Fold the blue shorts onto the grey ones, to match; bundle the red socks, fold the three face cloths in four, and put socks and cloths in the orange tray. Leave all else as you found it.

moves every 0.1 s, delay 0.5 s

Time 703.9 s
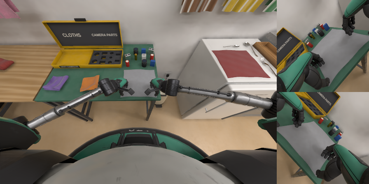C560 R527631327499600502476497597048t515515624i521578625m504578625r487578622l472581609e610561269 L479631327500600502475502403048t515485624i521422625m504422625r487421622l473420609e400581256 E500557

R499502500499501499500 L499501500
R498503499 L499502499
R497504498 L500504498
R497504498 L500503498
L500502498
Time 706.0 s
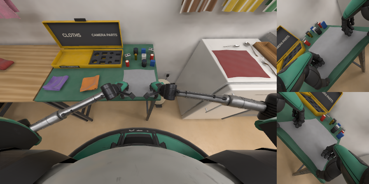C560 R527636325500600502477499597048t515515624i521578625m504578625r487578622l472581609e609564269 L479635326501600502475502403048t515485624i521422625m504422625r487421622l473420609e400582254 E500557

hold
Lt501499500
hold
L501500500
R500501500500499501500 L501501500t501499501
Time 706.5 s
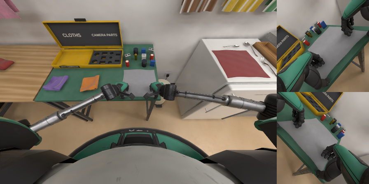C560 R527636325500600501477499597048t515515624i521578625m504578625r487578622l472581609e609564269 L479636325501600502475502403048t514485624i521422625m504422625r487421622l473420609e400582254 E500557

R500503500 L501503500
R501504500 L500504500
R501505500 L500505500
hold
R501504500 L500504500
Lt502499500
hold
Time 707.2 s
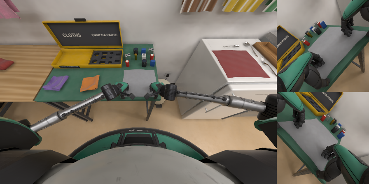C560 R527636326499600502476498597048t515515624i521578625m504578625r487578622l472581609e609564269 L479636326501600502475502403048t514485625i521422625m504422625r487421622l473420609e401582254 E500557

Lt503498500
hold
Rt501501500 Lt503498500
hold
Rt500504500i500497500m500497500r500497500l500498500 Lt502496500i500503500m500503500r500503500l500504500
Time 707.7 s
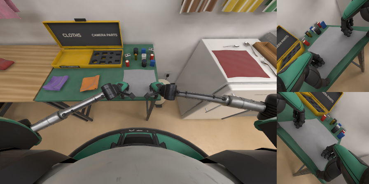C560 R527636326499600502476498597048t515515624i521578625m504578625r487578622l472581609e609564269 L479636326501600502475502403048t514485625i521422625m504422625r487421622l473420609e401582254 E500557

R501503500t500505500i500495500m500495500r500494500l500496500 L500504500500500500500t501494500i500505500m500505500r500505500l500506500
Lm500505500r500505500
R500504502i500495500m500495500r500494499l500496500 L500504502i500505500m500505500r500506500l500505500
R500504503t500505500i500495500m500495500r500494499l500496500 L500504504i500505500m500505500r500506500l500505500
R501504504i500495500r500494500l500496500 L500503505t501494500i500505500m500505500r500506500l500505500
R501503505t500501500i500495500m500495500l500495500 L499503506i500505500m500505500r500506500l500505500
R501503506i500494500m500495500r500496500l500495500 L499503507t501492499i500505500m500505500r500506500l500505500
R501504506i500494500r500495500l500495500 L500503507500500500500t501491499i500505500m500505500r500506500l500505500
R501503505i500495500m500495500r500495500l500495500 L500503506i500505500m500505500r500506500l500505500
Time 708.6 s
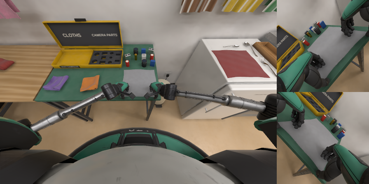C560 R527636326499600501476498597043t515514624i521574625m504572625r487570621l472575609e609564269 L480636326501600501474501403041t514485625i521429625m504429625r487429622l473428609e401582255 E500557

R501503505i500495500m500495500r500495500l500494500 L500503506t500491500i500505500m500505500r500506500l500505500
R501504505t500503500i499494500r500495500l500494500 L500503506t500492500i500504500m500505500r500506500l500505500
R501504505i499495500m500495500r500495500l501494500 L499503506i500504500m500505500r500506500l500505500
R501504505i499495500m500495500r500495500l501494500 L499504506t500489499i500505500m500505500r500506500l500505500
R502504506i500494500m500495500r500494500l500494500 L499504506t500488499i500505500m500505500r500506499l500505500
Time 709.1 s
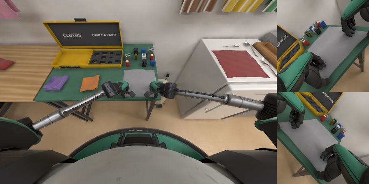C560 R526636328499600501476498597039t515512624i522566626m504565625r487563622l472568609e608564270 L480636328501600500474500403032t515483625i521437625m504437625r487438622l472435609e402582256 E500557

R502504506i500495500m500495500r500494500l500494500 L499504507t500486499i500505500m500505500l500505500
R502504506i500495500m500495500l500494500 L500503507i500505500m500505500l500504500
R502504505i500495500m500495500 L500503507t500485499i500505500
R502504505t500513499i500498499m500499499 L499503506t500485499
Rt501525497i499493497m500497498 L499503505t500486499
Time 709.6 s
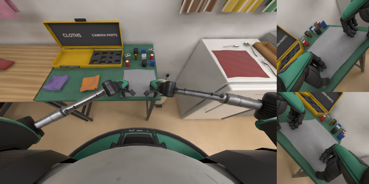C560 R526636330499600502476498597032t515511625i521558626m504557625r487555622l473559610e607564271 L480636330501600500474500403026t515484625i521444625m504444625r487447622l472443609e403582257 E500557

Rt502536492i499488494m500494497 Lt500486499
R501503503500500499500t502538491i499487495 Lt500486499
Rt502526492i499490496m500493498 L499504503t500486499
R500500501500500500500t502516495 L500501501500500500500t500484498
Rt503516494 Lt500483498
